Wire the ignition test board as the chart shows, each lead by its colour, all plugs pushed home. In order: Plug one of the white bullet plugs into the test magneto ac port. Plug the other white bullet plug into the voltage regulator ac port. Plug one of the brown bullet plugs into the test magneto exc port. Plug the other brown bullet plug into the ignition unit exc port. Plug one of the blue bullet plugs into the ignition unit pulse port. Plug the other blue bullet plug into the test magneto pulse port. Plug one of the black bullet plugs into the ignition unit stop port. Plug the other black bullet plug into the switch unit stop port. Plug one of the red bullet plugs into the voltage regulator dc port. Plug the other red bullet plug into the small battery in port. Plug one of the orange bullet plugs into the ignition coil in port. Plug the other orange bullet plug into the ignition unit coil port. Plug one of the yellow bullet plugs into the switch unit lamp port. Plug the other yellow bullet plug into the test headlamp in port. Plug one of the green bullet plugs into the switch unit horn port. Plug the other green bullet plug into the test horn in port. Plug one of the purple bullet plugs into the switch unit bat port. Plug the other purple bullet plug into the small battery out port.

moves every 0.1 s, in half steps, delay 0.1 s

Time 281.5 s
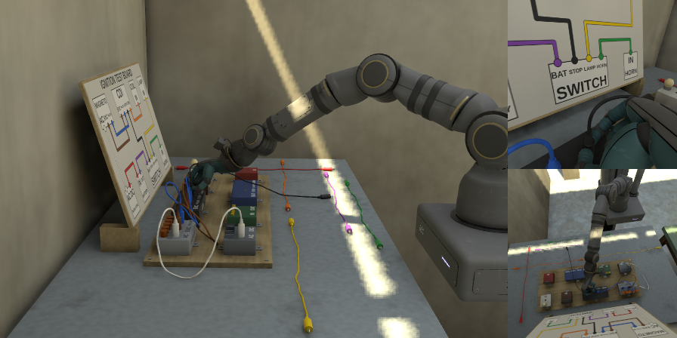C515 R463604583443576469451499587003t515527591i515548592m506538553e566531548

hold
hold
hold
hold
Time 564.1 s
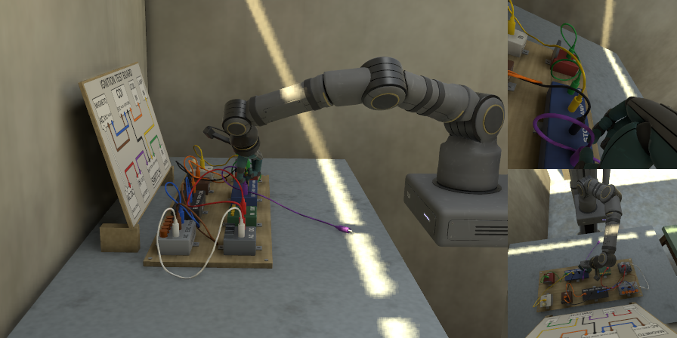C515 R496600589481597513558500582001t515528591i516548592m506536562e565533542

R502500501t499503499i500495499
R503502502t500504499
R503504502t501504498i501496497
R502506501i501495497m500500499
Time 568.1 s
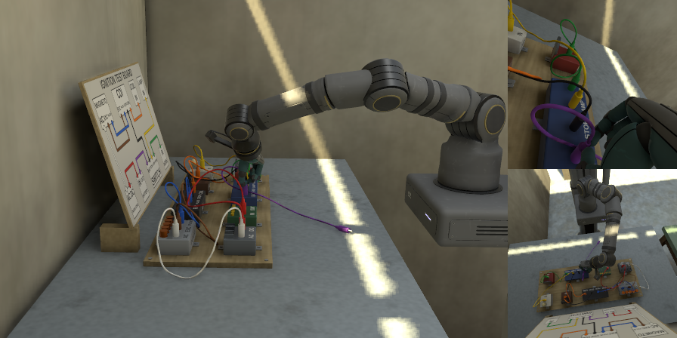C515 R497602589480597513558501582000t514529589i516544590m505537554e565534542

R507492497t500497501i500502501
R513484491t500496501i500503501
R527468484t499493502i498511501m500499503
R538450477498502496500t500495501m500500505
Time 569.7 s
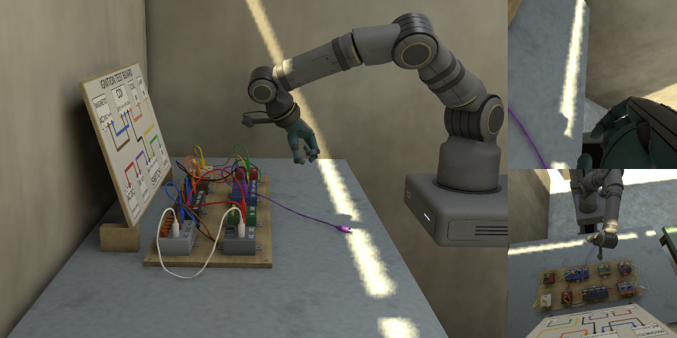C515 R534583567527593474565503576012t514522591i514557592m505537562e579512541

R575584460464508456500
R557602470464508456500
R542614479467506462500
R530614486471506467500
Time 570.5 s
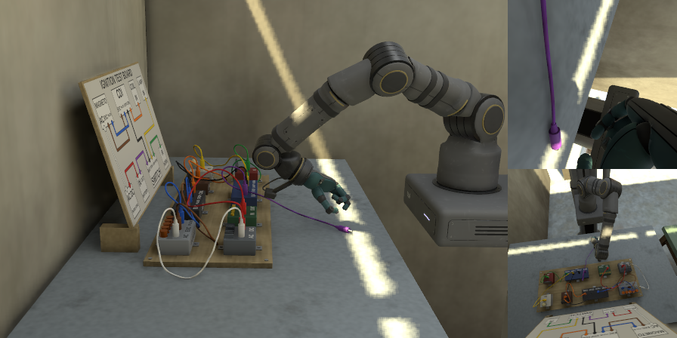C515 R551607558554565447570500572012t514522591i514557592m505537562e567527543

hold
hold
hold
R503510499
R504520498498498499500
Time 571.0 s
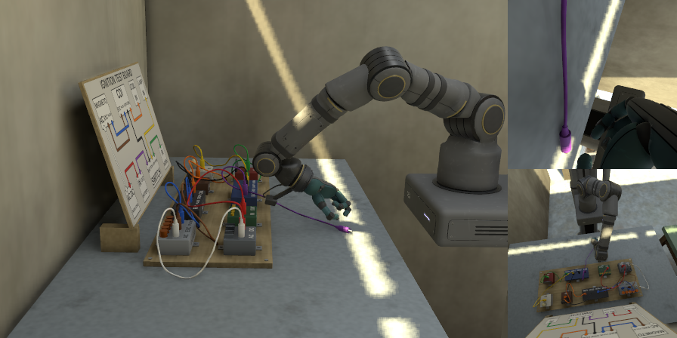C515 R552611557555564446570500571012t514522591i514557592m505537562e567529543

R504530498
R504532498
R503530499
R503524499
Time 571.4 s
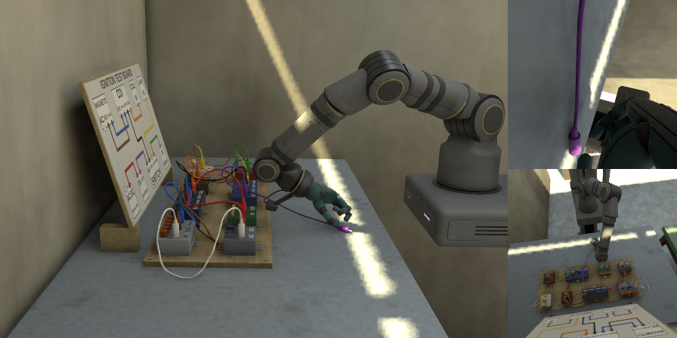C515 R552614557556564447569500572012t514522591i514557592m505537562e566531543

R500518500
R499512502
R499508502
hold
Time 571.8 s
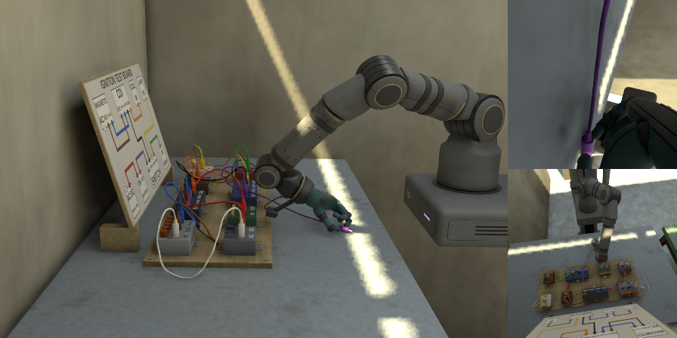C515 R553617557556563446569500572012t514522591i514557592m505537562e565533543

hold
hold
hold
Rt501505500i501495500
hold
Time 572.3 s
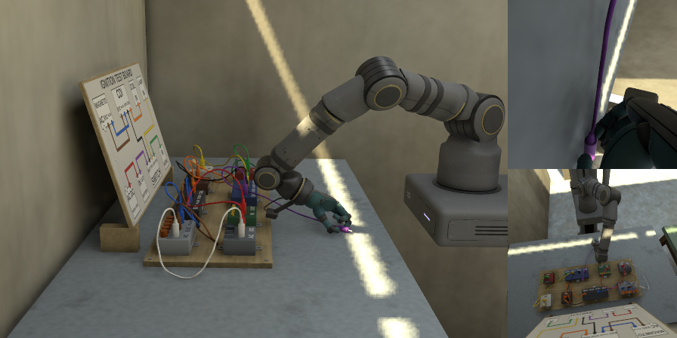C515 R553618557556564446569500572012t514522591i514556592m505537562e565533543

Ri501494500
Ri500494500
Rt500501500i500494500
Rt500497500i500499499
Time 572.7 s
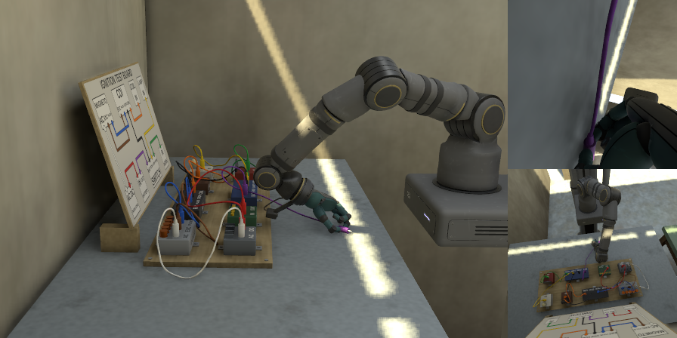C515 R553618557556564446569500572004t515527591i515550592m505537562e565533543

Rt500504497i501495496m500500499
Rt501511494i502490493m500500497
Rt502515492i503488492
Rm500500497
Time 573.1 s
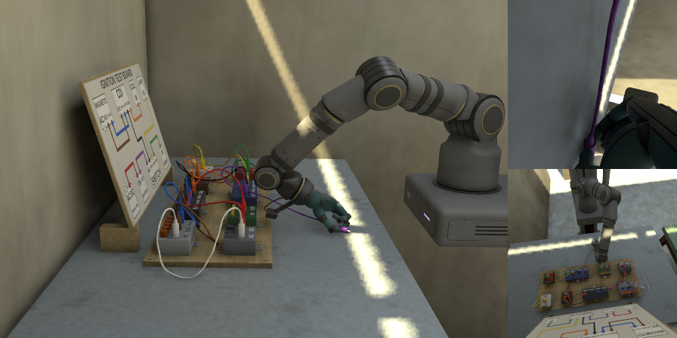C515 R553618557556564446569500572003t515527590i515548591m505537560e565533543

Rt501515493i503486492m500500497
hold
Rm500500497
hold
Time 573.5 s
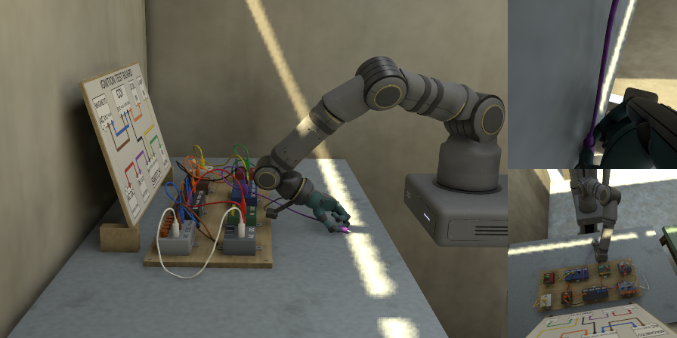C515 R553618557556564446569500572003t515527590i515548592m505537557e565533543

hold
Rm500500498
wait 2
R502498501m500501498
R502496501
R502492501
R499488502
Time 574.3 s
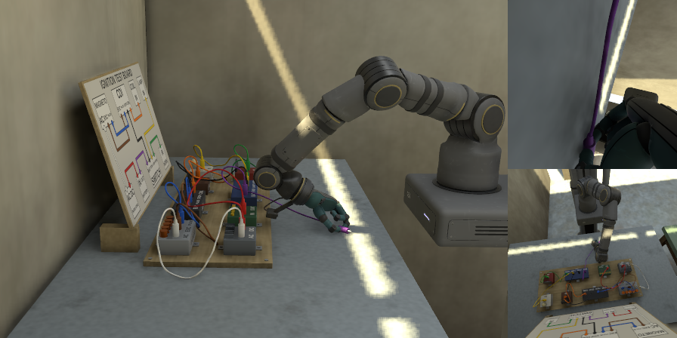C515 R553618557556564446569500572003t515527590i515548592m505538553e565533543

R499482502
R499478502
R500474500
R500474500498498499500
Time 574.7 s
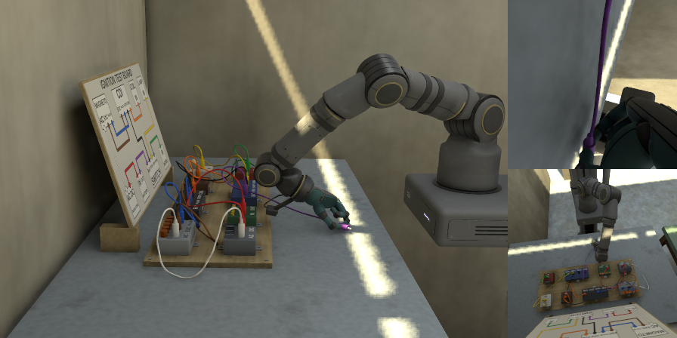C515 R553616557556564447569500572003t515527590i515548592m505538552e565532543

R502480501
hold
hold
R499498502
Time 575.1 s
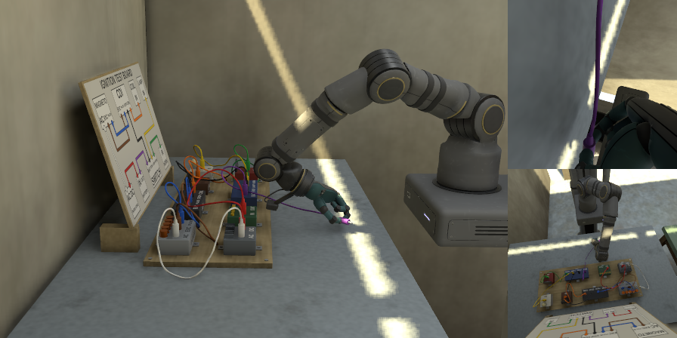C515 R553613557556563447569500573003t515527590i515548592m505538552e566530543

hold
hold
R493470503501498506500
R488442504500496512500
R484424506500492526500
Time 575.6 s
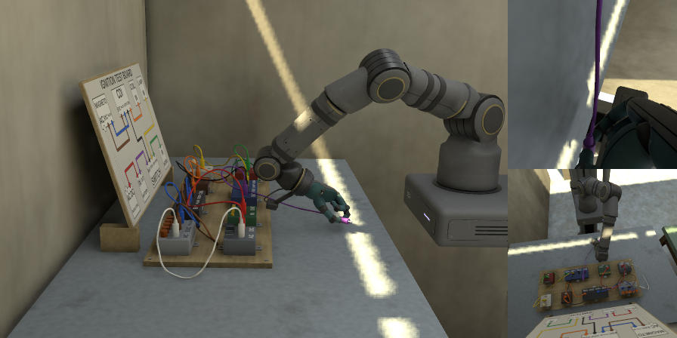C515 R553612557556563447569500573003t515527590i515548592m505538552e566529543

R484422506500486538500e557414489
R482428505500482545500
R482432505501480548500
R480436506501480550500
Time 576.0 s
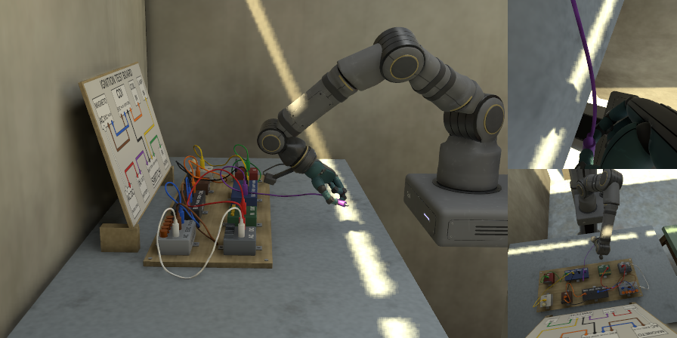C515 R550602558550570449565509576003t515527590i515548592m505538552e574517542

R476438508501478550500
R473440509504478550500
R467444510504478550500
R462448511505478548500
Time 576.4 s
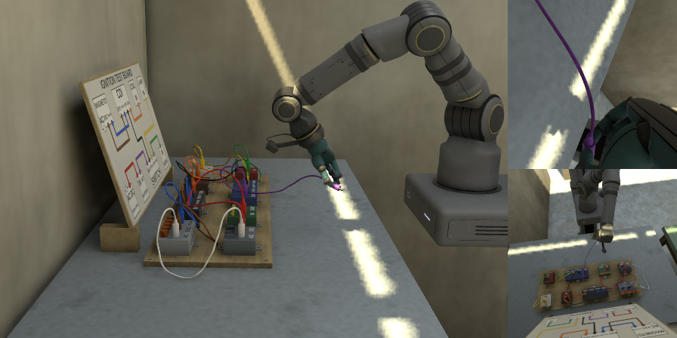C515 R546592559533583455550525583003t515527590i515548592m505538552e586505543

R458454514507478549500
R454462513507476549500
R450468516508476550500
R447478516508476550500
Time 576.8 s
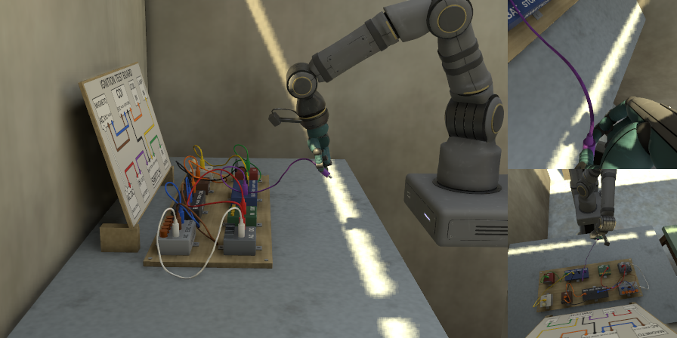C515 R539585561515590460532533589003t515527590i515548592m505538552e596497547

R444484517509478549500
R443492516509478549500
R443496516512478548500
R443500516514478549500
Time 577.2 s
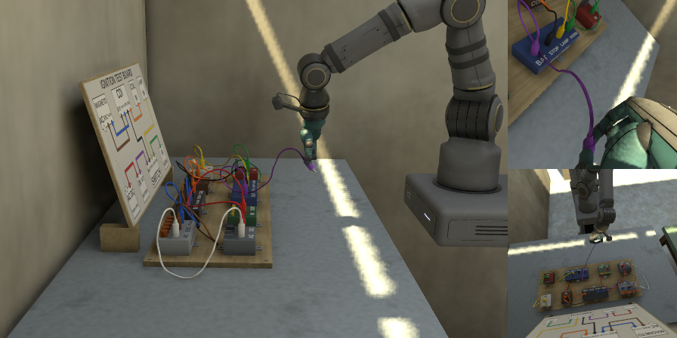C515 R531582563496594465512535593003t515527590i515548592m505538552e602493550

R443504516514478549500
R442508517517478548500
R443512518517478548500
R444518517519480548500
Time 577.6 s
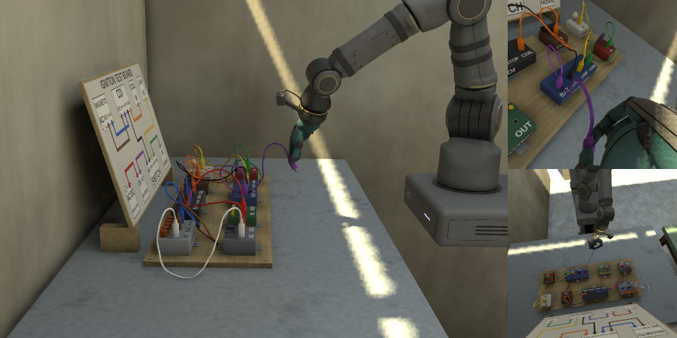C515 R521582566476592470493529595003t515527590i515548592m505538552e605492551

R448526514519480548500
R454536513519482548500
R458544511519482548500
R461554509520482543500
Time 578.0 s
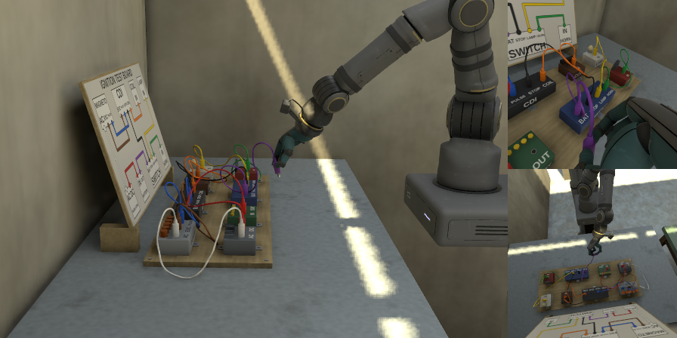C515 R513586568457587476477515596003t515527590i515548592m505538552e603496542

R463562505519486538500
R468558501512490526500
R477548499
R486530500
